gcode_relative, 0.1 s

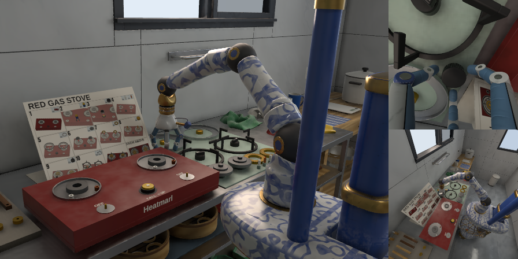R 617 -29 33, 0 0 -100, 18 98 0, 63, tips 0 -40 146, 34 20 147, -34 20 147. Base. Camera -424 904 576, 66 -69 -31, -71 -70 4

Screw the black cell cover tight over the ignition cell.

G91 G1 X-0.2 Y-0.3 Z-1.1 A0.0 B0.0 C0.0 S63.1
